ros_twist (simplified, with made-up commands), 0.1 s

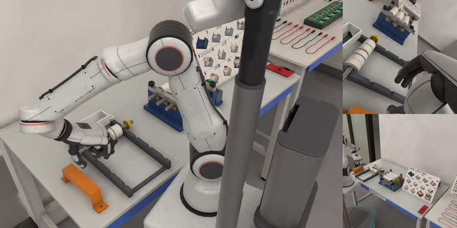R 438 90 926, 0 -2 -100, -37 -93 2, 57, tips 22 27 176, 33 105 178, 9 106 177, -14 57 94, -30 56 84. Base. Camera -194 654 1762, 40 -67 -63, -86 -51 0

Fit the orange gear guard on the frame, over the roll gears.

twist: {linear: {x: 0.040, y: 0.162, z: -0.033}, angular: {x: 0.02, y: -0.01, z: 0.45}}
gripper: {position: 0.057}
thumb: {thumb_x: 0.000, thumb_y: 0.000, thumb_z: 0.000}
index: {index_x: 0.000, index_y: 0.000, index_z: 0.000}
middle: {middle_x: 0.000, middle_y: 0.000, middle_z: 0.000}
ring: {ring_x: 0.000, ring_y: 0.000, ring_z: 0.000}
little: {little_x: 0.000, little_y: 0.000, little_z: 0.000}
cmd_vel: {linear: {x: 0.000, y: 0.000}, angular: {z: 0.00}}
